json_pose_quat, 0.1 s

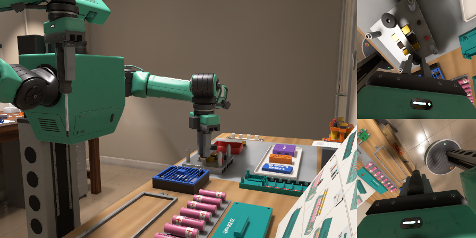R 333 -327 304, -1 0 -100, -95 32 1, 29. L 539 19 62, 0 0 -100, 78 -63 0, 22. Base. Camera 877 -852 309, -43 89 -15, 90 44 -1
{"right": {"position": [0.333, -0.327, 0.304], "rotation": [0.006, 0.585, -0.811, -0.001], "gripper": 0.029}, "left": {"position": [0.539, 0.019, 0.062], "rotation": [0.000, -0.902, -0.431, 0.001], "gripper": 0.022}, "base": [0.000, 0.000, 0.000]}

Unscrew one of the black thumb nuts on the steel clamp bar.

{"right": {"gripper": 0.000}, "left": {"position": [0.539, 0.018, 0.062], "rotation": [0.001, -0.801, -0.598, 0.001], "gripper": 0.035}}
